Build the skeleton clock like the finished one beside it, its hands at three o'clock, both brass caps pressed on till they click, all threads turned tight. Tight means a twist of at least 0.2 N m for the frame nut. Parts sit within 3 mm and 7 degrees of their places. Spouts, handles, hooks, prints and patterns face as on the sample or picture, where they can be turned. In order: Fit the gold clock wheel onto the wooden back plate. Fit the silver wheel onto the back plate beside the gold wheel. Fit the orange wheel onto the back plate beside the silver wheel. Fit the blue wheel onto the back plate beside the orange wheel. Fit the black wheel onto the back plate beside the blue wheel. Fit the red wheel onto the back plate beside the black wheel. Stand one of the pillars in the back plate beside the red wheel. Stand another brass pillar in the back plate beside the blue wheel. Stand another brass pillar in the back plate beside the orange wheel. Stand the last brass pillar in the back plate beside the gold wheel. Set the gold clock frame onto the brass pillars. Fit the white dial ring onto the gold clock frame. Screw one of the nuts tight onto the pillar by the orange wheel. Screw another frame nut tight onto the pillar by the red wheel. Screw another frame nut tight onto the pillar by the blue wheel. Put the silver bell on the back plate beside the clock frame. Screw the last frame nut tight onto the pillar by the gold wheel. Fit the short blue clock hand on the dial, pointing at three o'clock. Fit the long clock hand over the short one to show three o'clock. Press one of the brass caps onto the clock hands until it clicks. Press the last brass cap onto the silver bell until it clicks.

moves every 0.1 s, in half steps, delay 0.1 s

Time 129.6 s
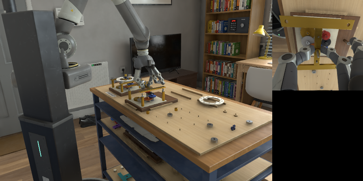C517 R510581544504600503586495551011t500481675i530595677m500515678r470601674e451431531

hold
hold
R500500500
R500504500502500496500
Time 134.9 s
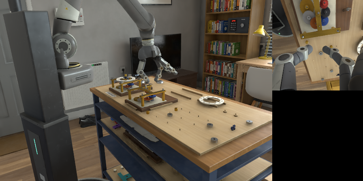C517 R518567519507600502595492530027t500474675i530622659m500524678r470625657e445426517

B501500460
B501500477
hold
R499500503
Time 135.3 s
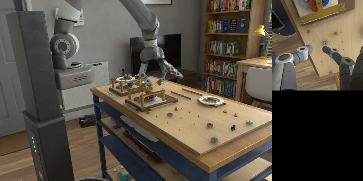C517 R520567505507600502598492518027t500474675i530622659m500524678r470625657e447426512

hold
hold
hold
R515504505500498500500t500493501m500507500
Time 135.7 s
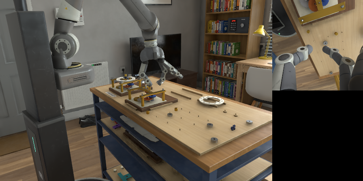C517 R520567506507600501598492518027t500474675i530622659m500524678r470625657e447426512

R533510512500496500500t500485501m500515500
R560518522499492503500t500477500m500523500
R582524530499490503500t500472500m500527500
R600530537500486500500t500471500m500528500
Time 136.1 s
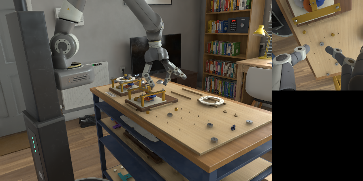C517 R529569509506600501597494523058t500459676i530622659m500540679r470625657e459431515

R611534540500486500500t500470500m500528500
R617536541500486500500t500470499m500528499
R618536543500484500500t500469499m500527499
R618534543500484500500t500479499m500519499
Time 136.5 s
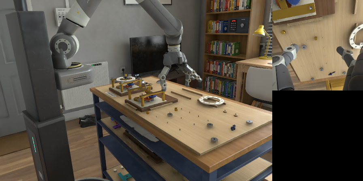C517 R551576517504600502595495532117t500430677i530622659m500570679r470625657e474441518

R618534543500484500500t500489500
R612534541500484500500t500495499
R608534539500486500500t500498500
R598530534499488498500
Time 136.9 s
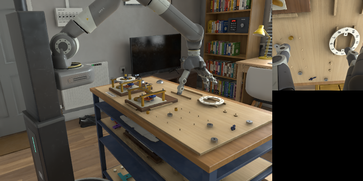C517 R579585527501600502590498544152t500409676i530623659m500590678r470625657e496466522

R589530530499488498500
R576530528499490498500
R563530522501492497500
R542526514501494497500
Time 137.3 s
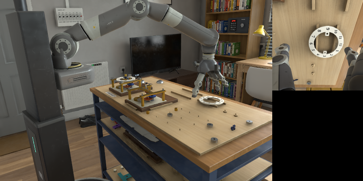C517 R595591533500600501586499551152t500408676i530623659m500589678r470625657e505483524

R522522505
R508514502
R503506501
hold
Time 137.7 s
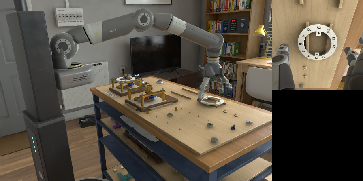C517 R602596535501600501585499553152t500408676i530623659m500589678r470625657e508494525

hold
hold
R499502498i500502498m500499500
R499510498500502500500t500509500m500490500
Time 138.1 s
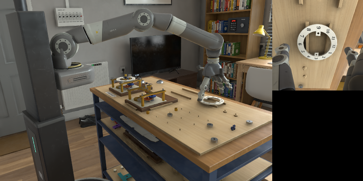C517 R602596535502600501585498553152t500408676i530623659m500589678r470625657e508494525

R502522499500504500500t500511500m500488500
R502530499t500511499m500489500
R500534500500502500500t500508499m500489500
R500524500t500507499m500496500
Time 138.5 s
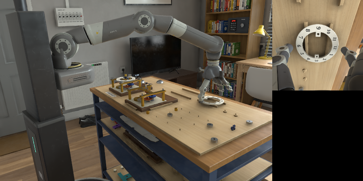C517 R602600535501600501586498551136t500418677i530622660m500578678r470625657e509496525

R500512500t500507500m500501500
R500506500t500498501m500496501r500499501
Rt500503502i500499500m500484502r500495504
Rt500508503i500496504m500473502r500493506
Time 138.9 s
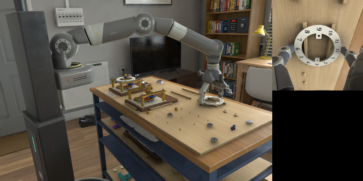C517 R602604534501600501586498551130t500423676i530622660m500576678r470625657e509499525

Rt500513503i500493506m500476502r500493506
Rt500518502i500493505m500475500r500492506
Ri500493505r500492506
Ri500493505r500492506
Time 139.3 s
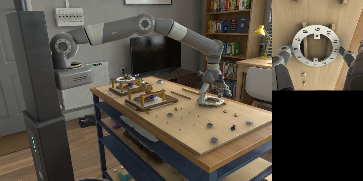C517 R602604534501600501586498551126t500420677i530615665m500570679r470617663e509499525

Ri500493505m500475501r500492505
R500496500r500492505
R498482501i500498501r500493504
R491464501i500501499r500493504
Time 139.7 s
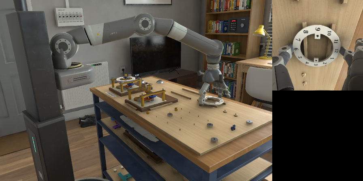C517 R602604534501600501586498551126t500422676i530607671m500571678r470607670e509499525

R469448503
R448438506r500495503
R427442507
R414454509
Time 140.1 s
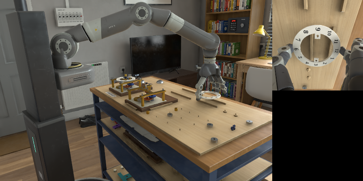C517 R596594535502600501586498551126t500422676i530603673m500571678r470600674e505484525

R401460511
R391462513
R379464513
R375466514
